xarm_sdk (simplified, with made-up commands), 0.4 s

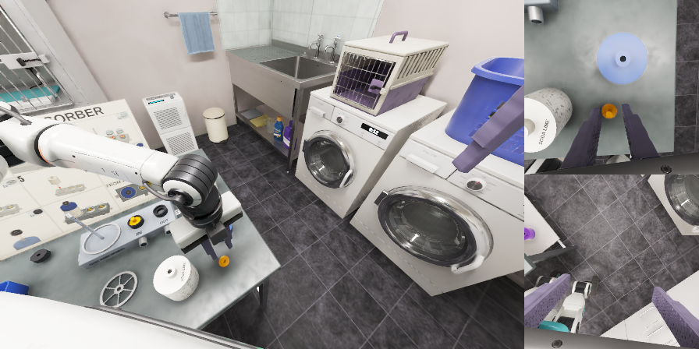R 404 -308 335, 0 0 -100, 0 -100 0, 128. L 303 158 57, 1 1 -100, 77 -64 0, 33. Base. Camera 149 16 507, 69 15 -71, 21 -98 0
right.set_servo_cartesian([404.2, -308.1, 335.2, 180.0, 0.0, 0.0])
right.set_gripper_position(850)
left.set_servo_cartesian([302.6, 157.5, 57.4, -180.0, -0.5, 50.1])
left.set_gripper_position(218)
base.move(0.0, 0.0, 0.0)

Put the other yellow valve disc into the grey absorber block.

right.set_servo_cartesian([404.0, -307.6, 335.1, 180.0, 0.0, 0.0])
left.set_servo_cartesian([290.2, 151.6, 52.7, -180.2, -0.1, 50.2])
base.move(-0.1, 0.0, 0.0)
